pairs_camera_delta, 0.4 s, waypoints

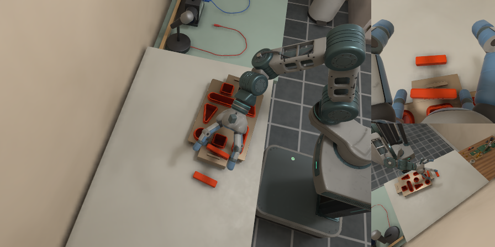R 106 99 890, -44 88 17, -43 -37 83, 155, tips 0 -87 158, 86 0 158, 0 87 157, -87 0 157. Base. Camera 961, 1 -42 -91

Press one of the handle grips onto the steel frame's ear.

position x=+1 y=+2 z=+4 rotation rx=-0.1 ry=+0.0 rz=+0.7 grip=-8 thumb thumb_x=+0 thumb_y=+6 thumb_z=+0 index index_x=-5 index_y=+0 index_z=+0 middle middle_x=+0 middle_y=-6 middle_z=+0 ring ring_x=+6 ring_y=+0 ring_z=+0 | base forward=+0 left=+0 turn_left=+0.0
